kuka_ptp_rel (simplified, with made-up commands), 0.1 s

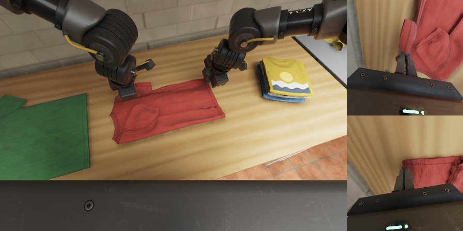R joints 97 23 -115 101 -56 -17 59, 585 -143 53, 35 11 -93, -89 -28 -36, 2. L joints 110 13 -120 125 -72 -17 -54, 491 158 108, 38 11 -92, -88 -27 -40, 4. Torso joints 698. Base. Head 0 60. Camera 116 -1 577, 50 0 -87, 0 -100 0

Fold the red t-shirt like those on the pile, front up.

R: PTP_REL {A1 -0.40, A2 0.89, A3 -0.14, A4 1.63, A5 0.90, A6 -2.01, A7 0.16}
R: GRIP(4.0)
L: PTP_REL {A1 0.46, A2 -3.09, A3 -1.82, A4 2.17, A5 -0.06, A6 -1.76, A7 5.06}
L: GRIP(4.9)
